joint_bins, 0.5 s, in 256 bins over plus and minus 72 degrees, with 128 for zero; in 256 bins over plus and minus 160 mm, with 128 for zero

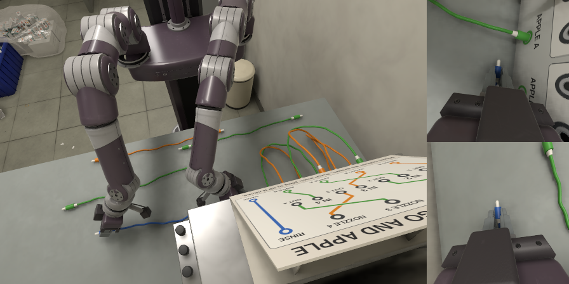R joints 8 64 8 75 107 -34 -30, 589 -386 898, 22 -57 -79, -96 -1 -27, 14. L joints -27 80 9 40 138 -63 -37, 599 66 874, 21 57 -80, 97 -4 23, 14. Torso joints 780. Base. Camera 780 -62 1625, -48 9 -87, 25 97 -4

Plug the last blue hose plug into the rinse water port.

125 102 132 152 113 132 119 0 123 97 141 157 115 143 121 0 128 128 128 128
